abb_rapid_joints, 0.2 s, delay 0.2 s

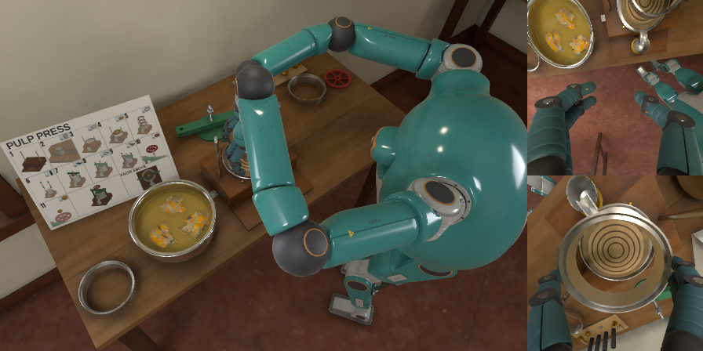R joints 109 25 -77 65 96 -89 34, 541 32 193, -1 0 -100, 88 47 -1, 126, tips 0 -81 142, 12 80 143, -12 80 143. L joints 112 77 -64 103 -68 107 -75, 439 244 377, 1 0 -100, -67 -75 -1, 54, tips 0 36 146, 12 -35 147, -12 -35 147. Torso joints 452. Base. Camera 226 729 1104, 20 -52 -83, -92 -39 2
T_ROB_R: MoveAbsJ [108.5,25.3,-76.9,64.8,95.6,-89.1,34.5], vmax, fine, tool0;
T_ROB_R: g_MoveTo 126.1;
T_ROB_R: Set_thumb [0.0,-81.1,141.9];
T_ROB_R: Set_index [11.5,79.8,142.9];
T_ROB_R: Set_middle [-11.5,79.9,142.9];
T_ROB_L: MoveAbsJ [112.4,76.9,-63.8,103.1,-67.6,106.7,-75.4], vmax, fine, tool0;
T_ROB_L: g_MoveTo 53.7;
T_ROB_L: Set_thumb [0.0,36.0,145.5];
T_ROB_L: Set_index [11.5,-34.7,146.6];
T_ROB_L: Set_middle [-11.5,-34.8,146.7];
Set_torso [452.3];
Set_base [0.0,0.0,0.0];

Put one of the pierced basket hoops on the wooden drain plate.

T_ROB_R: MoveAbsJ [106.0,24.6,-77.7,65.3,93.5,-87.0,34.1], vmax, fine, tool0;
T_ROB_R: Set_thumb [0.0,-58.1,149.7];
T_ROB_R: Set_index [11.5,62.5,148.8];
T_ROB_R: Set_middle [-11.5,63.9,148.7];
T_ROB_L: MoveAbsJ [112.3,76.8,-63.9,103.1,-67.6,106.6,-75.4], vmax, fine, tool0;
T_ROB_L: Set_thumb [0.0,35.6,145.5];
T_ROB_L: Set_index [11.5,-34.6,147.0];
T_ROB_L: Set_middle [-11.5,-35.2,146.8];
